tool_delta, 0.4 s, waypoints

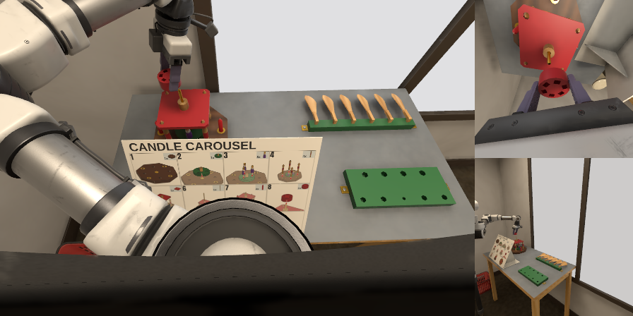R -171 395 460, -28 95 -15, 48 0 -88, 53. Base. Head -2 60. Camera 657, 0 87 50, 100 0 0

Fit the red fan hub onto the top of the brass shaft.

R499499506500500500490 B500500500
